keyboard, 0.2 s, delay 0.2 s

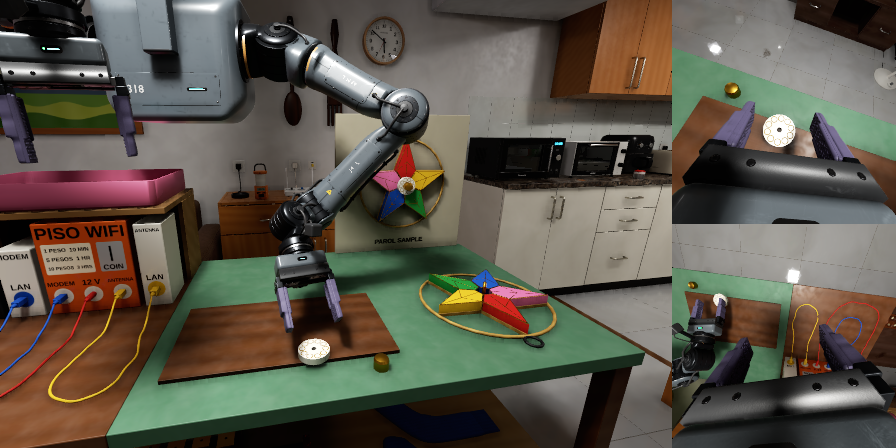R -316 18 407, 6 100 -2, -88 4 -48, 94. L -40 313 500, 27 67 -69, -93 0 -36, 79. Base. Camera 396, 0 27 96, 100 0 0

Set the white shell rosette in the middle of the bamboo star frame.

L> f1 e1
